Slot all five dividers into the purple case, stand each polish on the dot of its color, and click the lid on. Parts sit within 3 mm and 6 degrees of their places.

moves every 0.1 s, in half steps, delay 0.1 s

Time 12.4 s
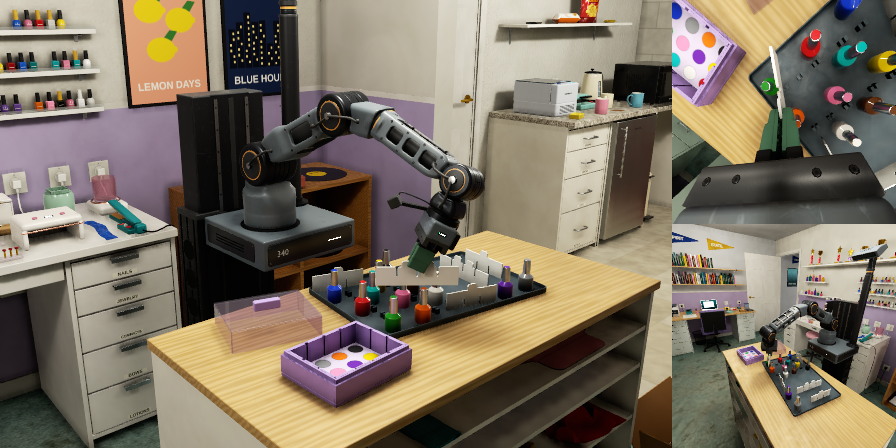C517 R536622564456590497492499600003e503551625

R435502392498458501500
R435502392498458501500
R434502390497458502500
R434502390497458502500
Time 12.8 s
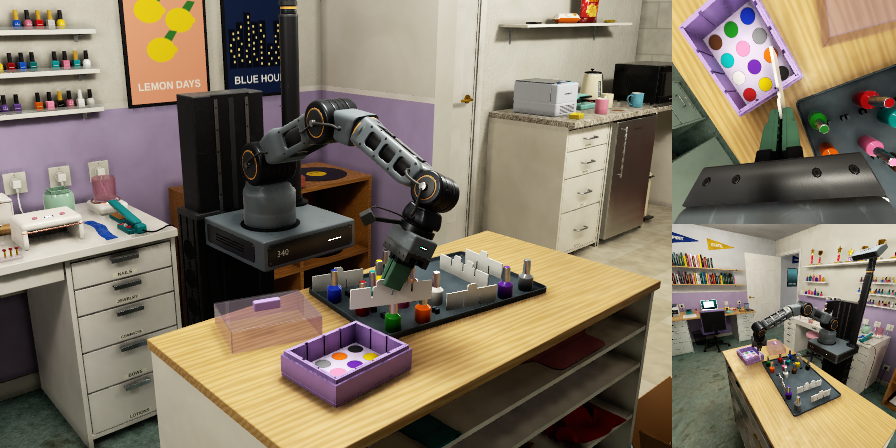C517 R521622541458589484462499592003e496554617

R437504395498460501500
R443510403498462501500
R454524424497470500500
R469536448497480500500
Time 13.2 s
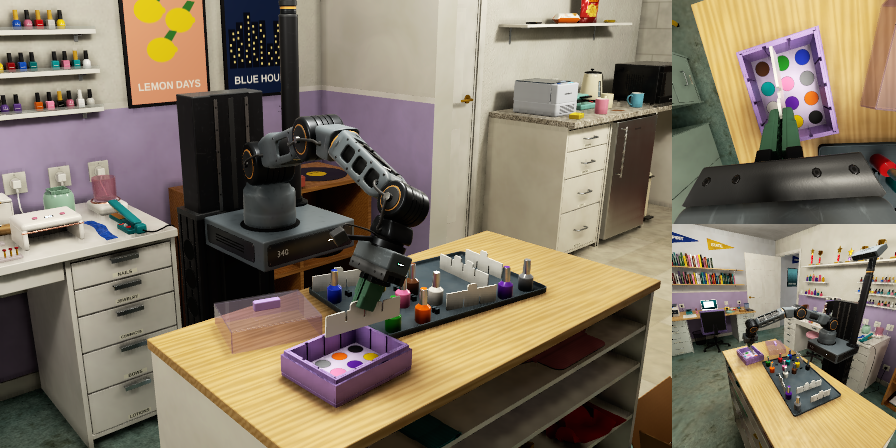C517 R508623520463589472437499578003e489562608

R485534473
R497524490
R502510499
R500504500500498500500
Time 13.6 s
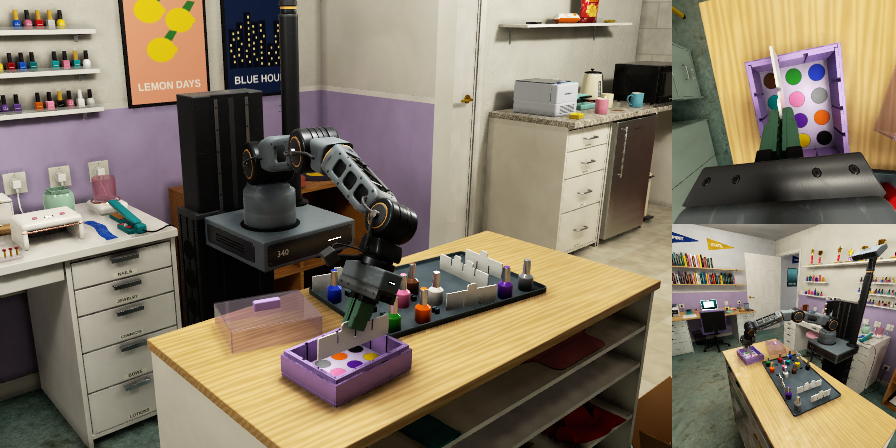C517 R505629514465588469433499574003e487568605

hold
R500500500
hold
R500502500
R500504497
R500506497
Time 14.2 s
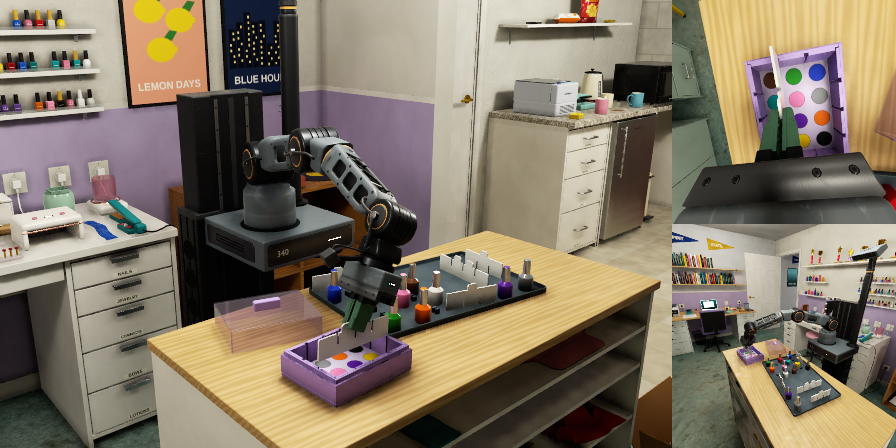C517 R505630514465588469432499573003e487568605

R499508498
R501508502
R504506505
R502508503502500499500
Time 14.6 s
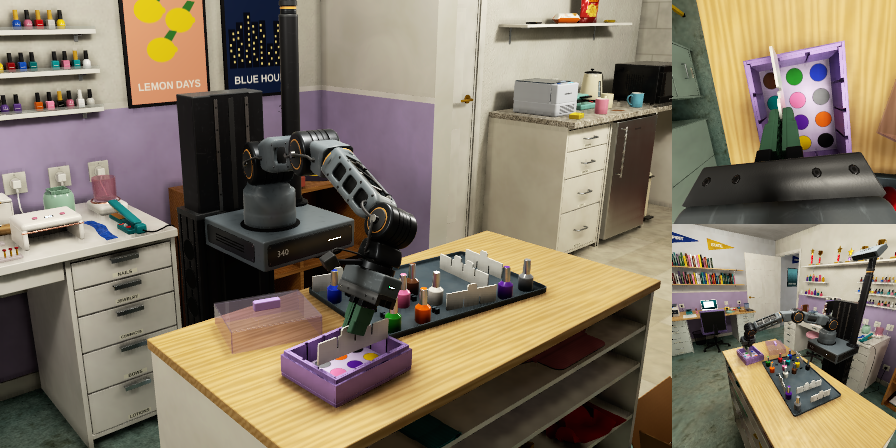C517 R505631514465588469432499573003e487570604

R500510500503500498500
R500512500505500496500
R499512498505498496500
R499510498502498496500
